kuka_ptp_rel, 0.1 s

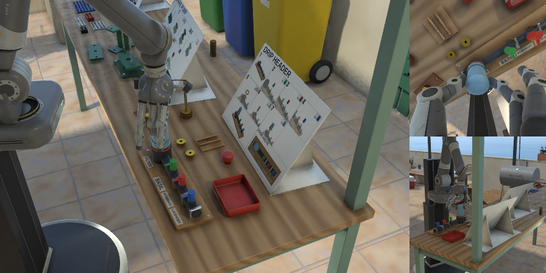R joints -10 12 -21 119 -13 59 77, 494 -85 139, -1 -4 -100, -27 -96 4, 41, tips 0 -34 175, 30 94 176, 0 30 177, -30 99 174. Torso joints 780. Base. Camera 584 -1206 942, 3 80 -60, 100 -5 -1

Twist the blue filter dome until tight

PTP_REL {A1 -1.27, A2 0.21, A3 -1.55, A4 -0.09, A5 0.59, A6 0.21, A7 10.61}
GRIP(26.5)
